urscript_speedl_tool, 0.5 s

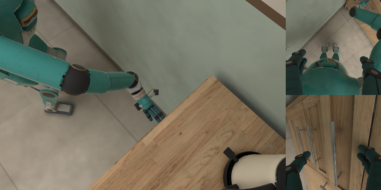R 125 948 251, 55 57 -61, 39 -82 -42, 115, tips 0 -65 145, 12 67 145, -12 67 146. L -227 430 559, 0 100 0, -4 0 -100, 126, tips 0 75 145, 12 -74 147, -12 -74 147. Camera 1608, 6 93 37, 100 -6 0

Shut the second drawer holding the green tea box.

speedl(in_tool([-0.001, 0.032, 0.046, 0.00, 0.00, 0.00]), a=5) # right
rq_move(29) # right
set_thumb([0.000, 0.000, 0.000]) # right
set_index([0.000, -0.011, 0.003]) # right
set_middle([0.000, -0.009, 0.002]) # right
speedl(in_tool([0.000, 0.000, 0.000, 0.00, 0.00, 0.00]), a=5) # left
rq_move(0) # left
set_thumb([0.000, 0.000, 0.000]) # left
set_index([0.000, 0.000, 0.000]) # left
set_middle([0.000, 0.000, 0.000]) # left
